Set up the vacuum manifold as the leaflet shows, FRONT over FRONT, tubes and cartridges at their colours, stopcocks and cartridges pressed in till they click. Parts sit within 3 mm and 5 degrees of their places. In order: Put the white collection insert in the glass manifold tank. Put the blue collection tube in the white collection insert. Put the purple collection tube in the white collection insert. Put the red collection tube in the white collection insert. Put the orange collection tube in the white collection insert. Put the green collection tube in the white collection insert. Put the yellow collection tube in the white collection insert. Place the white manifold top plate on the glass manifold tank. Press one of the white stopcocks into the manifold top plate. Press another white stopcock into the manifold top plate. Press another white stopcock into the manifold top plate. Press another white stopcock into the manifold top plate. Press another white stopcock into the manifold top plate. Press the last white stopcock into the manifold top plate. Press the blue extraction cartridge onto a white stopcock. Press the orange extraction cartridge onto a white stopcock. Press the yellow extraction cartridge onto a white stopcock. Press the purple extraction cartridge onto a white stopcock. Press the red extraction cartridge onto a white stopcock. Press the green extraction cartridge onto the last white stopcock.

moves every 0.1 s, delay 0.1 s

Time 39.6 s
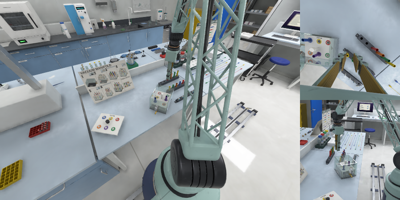C548 R551638457500600498539502592029e548475373 E467548

R509504555
R509505553
R509508549
R507516537
R504524524
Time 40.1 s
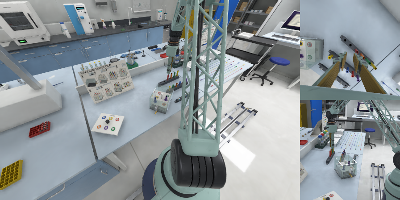C548 R555640483500600498540502592029e550489389 E467548

R501525511
R500518504
R500509499
hold
hold
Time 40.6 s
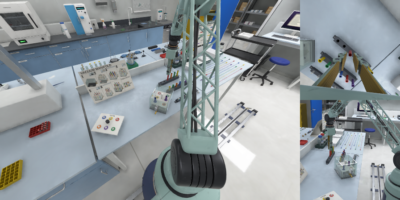C548 R556649487500600499540501592029e550493393 E467548

R500500500
hold
hold
hold
R500504500
R500509500
